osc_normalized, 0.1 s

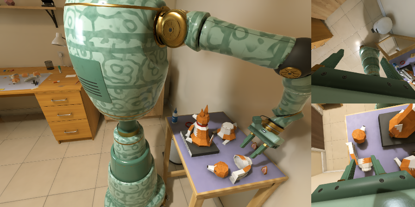R 149 -569 116, -35 29 -89, 62 78 2, 46. L 454 241 365, 0 0 -100, 0 -100 0, 110. Base. Camera -434 -483 606, 70 48 -53, 58 -81 3

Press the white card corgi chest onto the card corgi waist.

[0.000, 0.000, 0.000, 0.000, 0.000, 0.000, 0.17, 0.000, 0.000, 0.000, 0.000, 0.000, 0.000, -1.00, 0.000, 0.000, 0.000]
